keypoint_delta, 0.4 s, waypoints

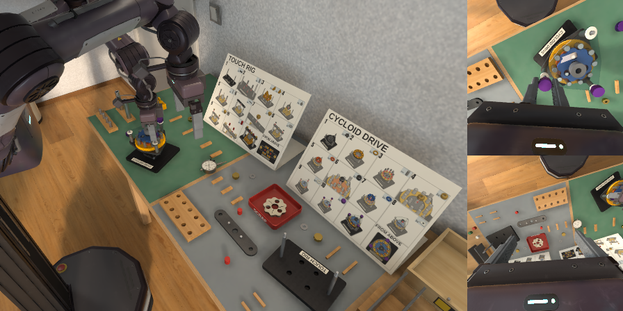R -107 469 630, 0 100 0, -45 0 89, 110. L -275 715 873, 0 100 0, -17 0 99, 24. Base. Camera 869, 0 68 73, 100 0 0

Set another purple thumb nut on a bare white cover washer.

R500500500500500500500500500 L498513498506500477498500525 B500500500
